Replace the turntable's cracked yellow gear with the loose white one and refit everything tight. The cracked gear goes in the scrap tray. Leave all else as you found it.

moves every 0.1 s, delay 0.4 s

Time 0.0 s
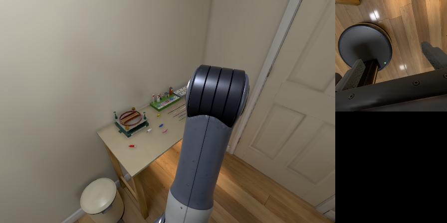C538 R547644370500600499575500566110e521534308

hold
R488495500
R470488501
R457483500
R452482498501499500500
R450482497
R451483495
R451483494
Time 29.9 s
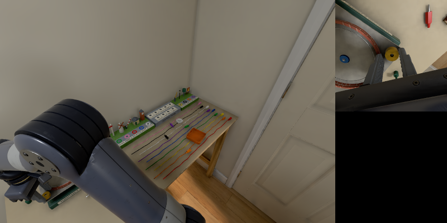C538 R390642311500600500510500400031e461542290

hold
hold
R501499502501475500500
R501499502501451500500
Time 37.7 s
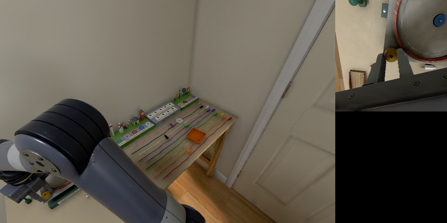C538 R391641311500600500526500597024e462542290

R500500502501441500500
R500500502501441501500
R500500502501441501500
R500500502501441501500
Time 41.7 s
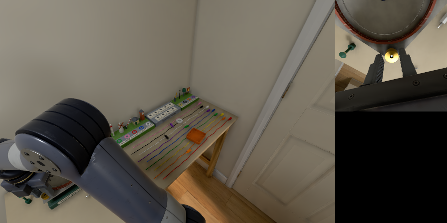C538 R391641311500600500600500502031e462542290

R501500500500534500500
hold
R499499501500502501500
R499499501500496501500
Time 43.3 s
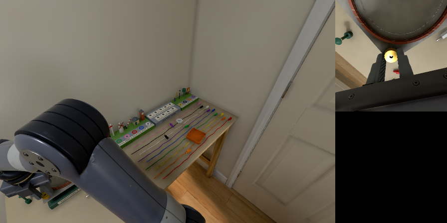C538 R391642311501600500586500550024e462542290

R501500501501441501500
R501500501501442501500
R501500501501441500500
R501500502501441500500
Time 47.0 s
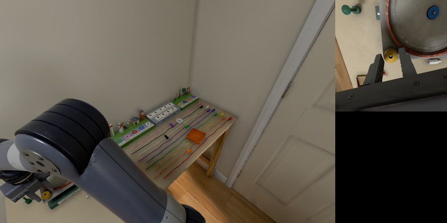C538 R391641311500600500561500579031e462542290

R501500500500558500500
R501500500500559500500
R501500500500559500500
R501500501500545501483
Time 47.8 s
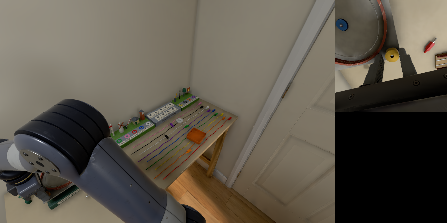C538 R390641311500600500564500424031e461542290

R500499501500463501500
R500499501500446501500
R500499501501441500500
R500499501501442501500
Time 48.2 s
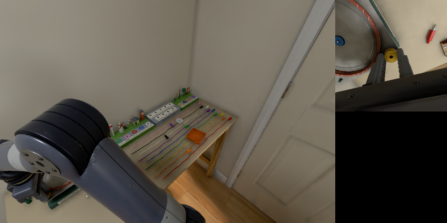C538 R391642311500600500549500413024e462542290

R500499501501441501500
R500499501501441501500
R500499501501441501500
R500499501501441500500
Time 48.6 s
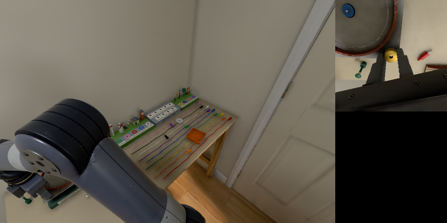C538 R391642311500600500593500464024e462542290

R500499501500442500500
R500499501500440500500
R501499501501441501500
R501499501501441501500
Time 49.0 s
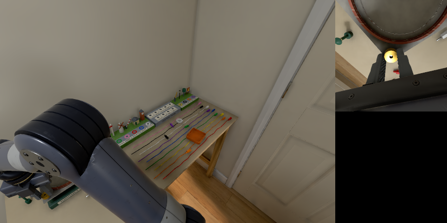C538 R391642311500600500586500551024e462542290

R501499501501441500500
R501500501501442500500
R501500501501441501500
R501500501501441501500
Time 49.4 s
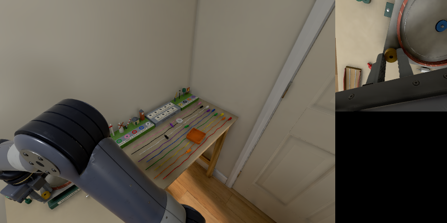C538 R391642311500600500515500599024e462542290

R501500501501442501500
R501500501501441500500
R501500501501441501500
R501499501501442501500
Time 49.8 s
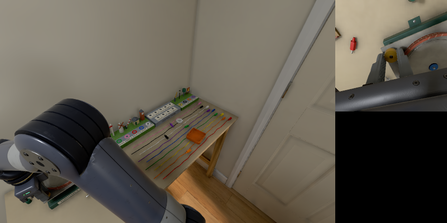C538 R391641311500600500432500573024e462542290

R501498501501442501500
R501497501501455500500
R501497501501479500500
hold
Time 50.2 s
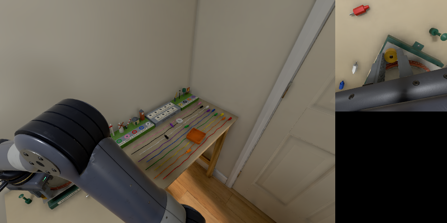C538 R391641311500600500400500493024e462542290

hold
R500488500500506500500
R499478499500514500500
R495483493500528501500
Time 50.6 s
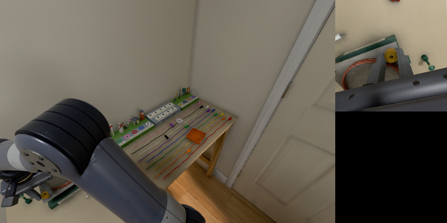C538 R391641311500600500423500436024e462542290

R491494488500542501500
R489503486499548500500
R489508486499548500500
R490511487499548500500
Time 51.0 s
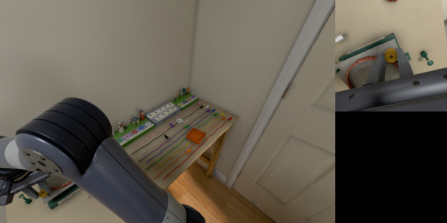C538 R390636311500600500418501443024e463541290

R491513488499548500500
R492514490499548500500
R493516491500548500500
R495517492500549500500
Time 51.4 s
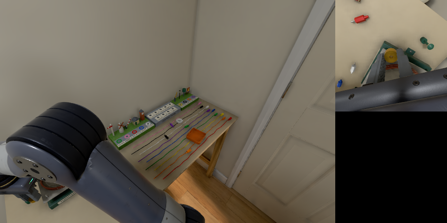C538 R386637305500600500400500508024e460542288

R497519495500547500500
R499523497499534501500
R500527499499521501500
R500524500500510500500
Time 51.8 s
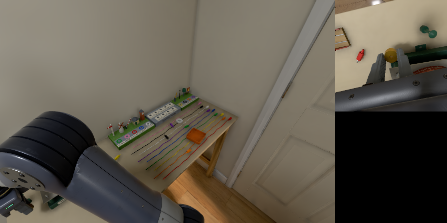C538 R381644301500600500431500573024e455546286

R501517500500503500510
R501508500
R501502500500500500500
hold
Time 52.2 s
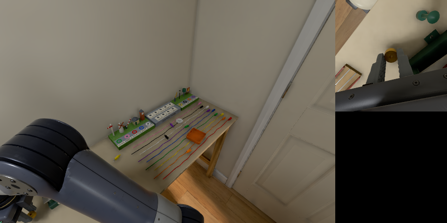C538 R380654299500600500477500597024e450549287

hold
hold
R501485501500503501500
R501471502500508502497
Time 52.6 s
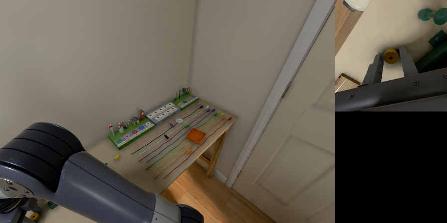C538 R380659299500600500480500598034e448551287

R501460506500521505500
R501457512500533508500
R503458524501539509500
R505464535502541509500
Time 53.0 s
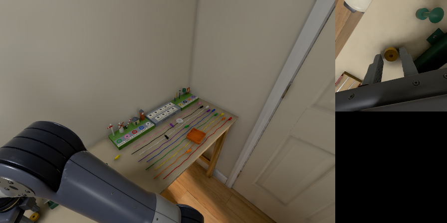C538 R380655299499600500484500599034e449551287

R507474543504541509500
R509483548505540508500
R510490550506540507500
R511494553507541506500
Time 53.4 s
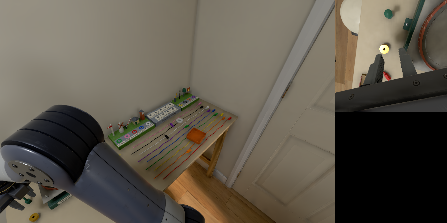C538 R381637307488599505533499594031e460542287

R511500552508540505500
R512503551509540504500
R513506551510540502500
R513508549510539500500
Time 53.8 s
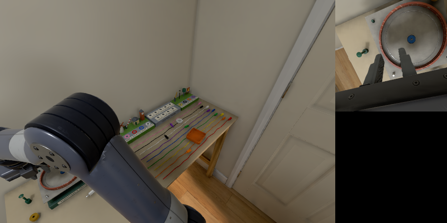C538 R384630328485596522582500557031e466539290

R511508540508532499500
R510507529506524499500
R506503515504514500500
hold
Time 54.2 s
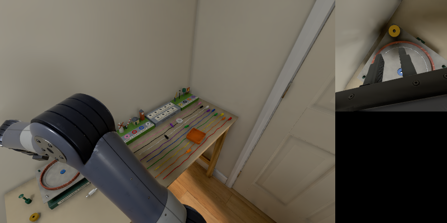C538 R390632351500592540600500500031e462543296

R501499500
hold
R501501500
R500507500
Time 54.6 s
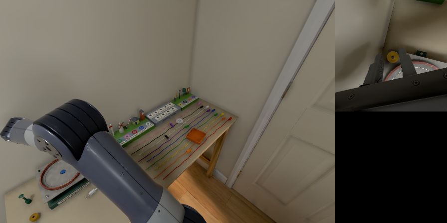C538 R393635361514588545595500470031e455550301

R499513500
R500514500499500500500
R501511500
R501505500
hold
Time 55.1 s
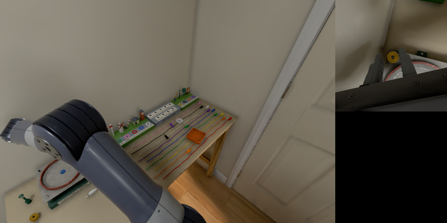C538 R392636361514588545595500470031e454550302

hold
R501499500500500500483
hold
hold
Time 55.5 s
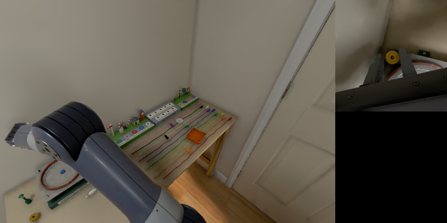C538 R392641361514588545595500470031e453552303

R500499500
hold
hold
R499499501500476500500
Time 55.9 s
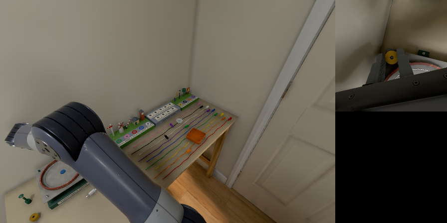C538 R392641361514588545595500470024e452552303

R498499501500453501500
R497499500501448501500
R497499500501453500500
R497499500501457500500
R497498500500462501500
R497498500500465501500
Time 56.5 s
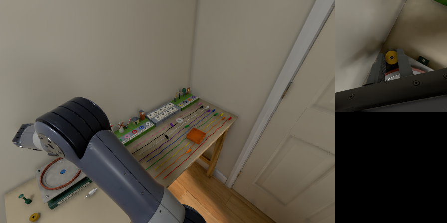C538 R392641361498589546600500505024e458547302

R497498500501467501500
R497498500501467501500
R497498499501467501500
R498498499501466501500
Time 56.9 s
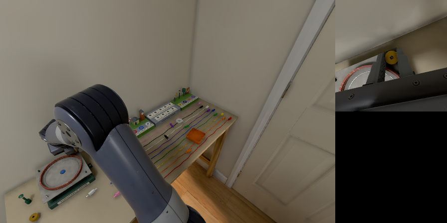C538 R391641361470589535576500565024e467542303

R498498499501462501500
R498498498501457501510
R498498498501466501508
R498498499500485501500
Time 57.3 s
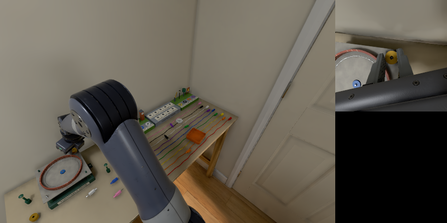C538 R391641360457589515534501594024e471542307

hold
hold
R501499500500513500500
R501498501500531500500
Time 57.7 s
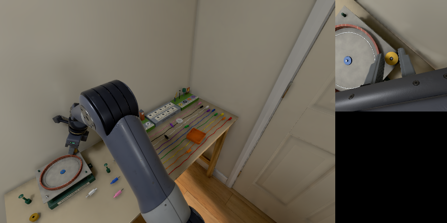C538 R390641360454588490479500598032e469546314

R501497501500541500500
R501497501500540500500
R501497501500537500500
R502498501500534500500
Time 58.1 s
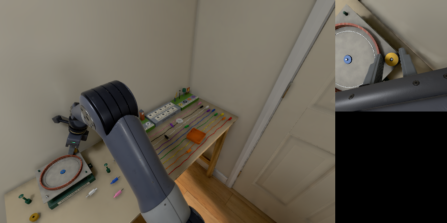C538 R390641360454588492484500599032e469546314

R501499501500534500500
R501499501499535500500
R502499501499536500500
R503500501500539500500
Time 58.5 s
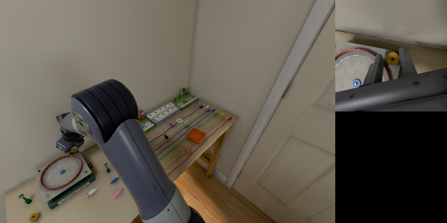C538 R390640360458588519541500591032e471541306

R503502501500543500500
R503502501500548500500
R504502500500553500500
R503502499500544501482
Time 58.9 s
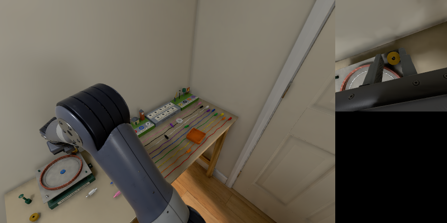C538 R391640361473589538581500558032e467542302

R502501499500522501500
R502499500500506500500
hold
R499499501500489501500
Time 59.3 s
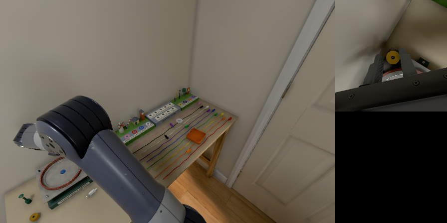C538 R392641361505588546599499490032e456549302

R498499501500466501500
R497499501500452501500
R497499500500450501500
R497498500501453501500
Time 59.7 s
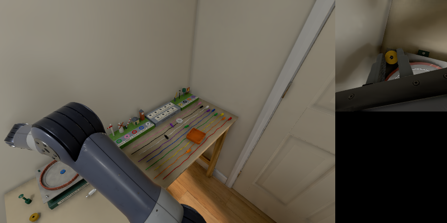C538 R392641361515588545595499470024e452552303

R497498500501459501500
R497498500501463501500
R497498500501465501500
R497498500501466502500
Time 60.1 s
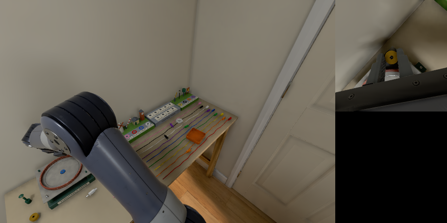C538 R391641361487589544595499530024e462544301

R497498500501466502500
R497498500501466501500
R497498499501464501500
R497498499501459502500
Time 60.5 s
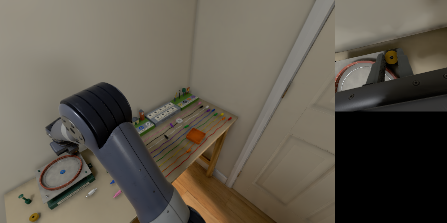C538 R391641360465589529564500577024e469541304

R498498498501458502500
R498498499501473502500
R498498499501490502500
hold
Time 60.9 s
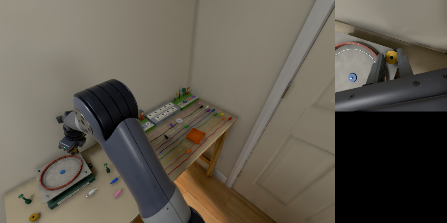C538 R391641360455589507516501599024e470543309

hold
R499498500500500501510
R500499500500503501507
R501498500500519501500
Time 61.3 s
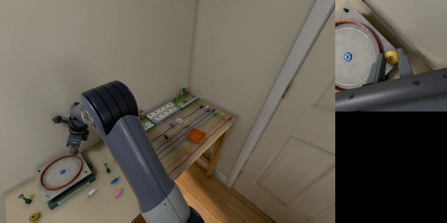C538 R391641359456589489476501597024e469546315

R502497501500537501500
R501496500501541501500
R501497501500537501500
R501497501500535501500
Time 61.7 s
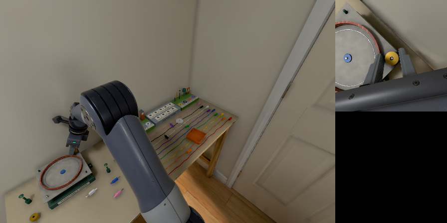C538 R391641360455589491482501598031e469546315

R501498501500534500500
R501499501499534500500
R502499502499534500500
R502500501500535500500
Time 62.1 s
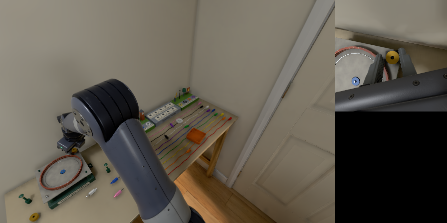C538 R391640360457588518539500592031e471541307

R502500501500539500500
R502501501499544500500
R502502501500548500500
R502502500500553500483
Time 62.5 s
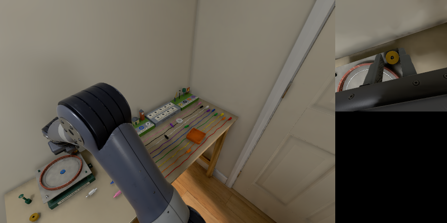C538 R391640361472589537579500561031e468541302

R502501499500540501500
R502500499500518501500
R500500500500504501500
hold
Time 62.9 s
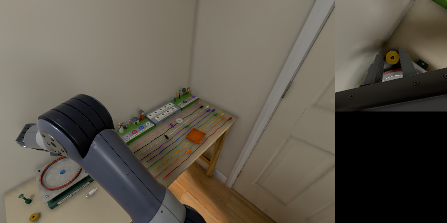C538 R392641361502588547600499497031e459547301

R499500500500485501500
R498500500500462501500
R498500500499450501500
R498500500499450501500
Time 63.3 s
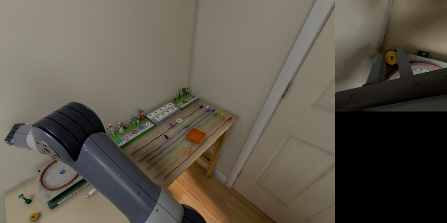C538 R392641361515588545595499470024e452552303

R498500499500455501500
R499500499501461501500
R499500499501465500500
R499500499501467500500
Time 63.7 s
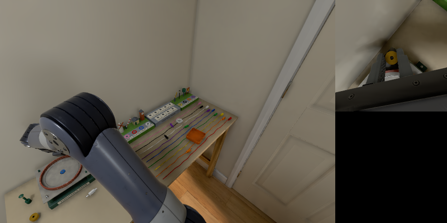C538 R391641361489589545597500525024e460546301

R500500499501467500500
R500500499501466500500
R500500499501466499500
R501500499501463499500
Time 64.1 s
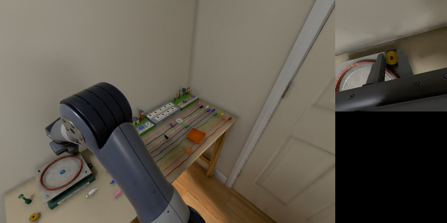C538 R391641361465588531566500575024e468541303

R501501498501458500500
R501501498501461500510
R501500499501477500508
hold
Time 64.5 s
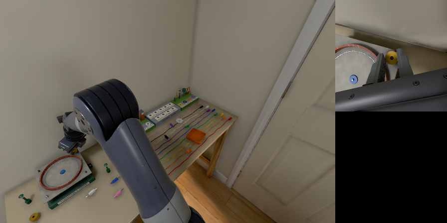C538 R391641360454588509520501598024e471542308

hold
R502499500500506500500
R501499500500523500500
R501498500500539499500
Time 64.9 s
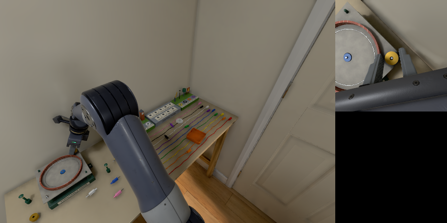C538 R391641359454588488476500597032e469546315

R501497500500542500500
R500497500500536501500
R501497501500534500500
R501498502499534500500
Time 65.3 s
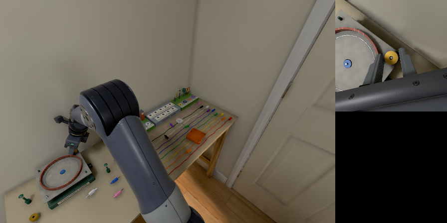C538 R391641360453589500500500600031e470545313

R501499501499534501500
R501499501500534500500
R502499501500536500500
R502500501500540500500
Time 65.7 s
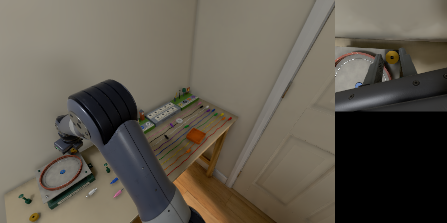C538 R391640360461589525553499585032e471541305

R502502501499545500500
R502502501500550500500
R503502500500552500482
R502501499500536501500
